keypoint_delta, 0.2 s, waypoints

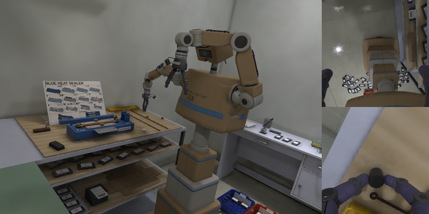R -66 559 1992, 0 100 0, -28 0 -96, 19, tips 0 -17 146, 0 19 146. L 102 182 1093, 0 100 0, -59 0 81, 126, tips 0 75 146, 0 -74 147. Base. Camera 600, 4 25 97, 99 -15 0

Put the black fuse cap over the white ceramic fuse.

R499482501498500485507500513t500515494i500478491 L500500500500500500500500500 B499500500
